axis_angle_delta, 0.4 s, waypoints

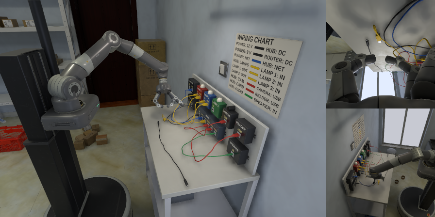R 570 284 102, 5 -50 -87, 100 3 4, 23, tips 0 -24 158, 30 125 157, 0 22 160, -30 124 158. Camera 507 -860 671, 4 89 -45, 100 -4 -1

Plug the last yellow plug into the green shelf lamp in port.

position: -0.1 0.0 -3.9; rotation: -0.01 0.01 1.00 2.5; gripper: 2.3; thumb: 0.0 0.0 0.0; index: 0.0 0.0 0.0; middle: 0.0 0.0 0.0; ring: 0.0 0.2 -0.1
